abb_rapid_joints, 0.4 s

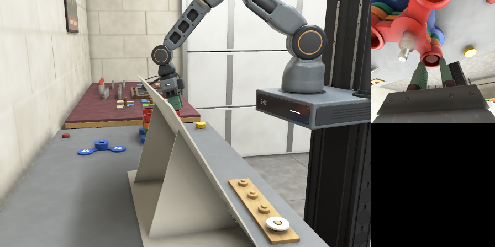R joints 25 45 96 1 54 3, 459 -187 117, -22 12 -97, -48 -88 0, 30. Torso joints 594. Base. Camera 859 952 360, -34 -90 -25, -93 36 -1
MoveAbsJ [25.4,44.7,95.7,0.9,54.2,2.9], vmax, fine, tool0;
g_MoveTo 29.7;
Set_torso [593.8];
Set_base [0.0,0.0,0.0];

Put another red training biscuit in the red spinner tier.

MoveAbsJ [30.4,43.5,93.8,-3.0,52.1,-11.9], vmax, fine, tool0;
g_MoveTo 42.7;
Set_base [-0.2,0.0,0.0];
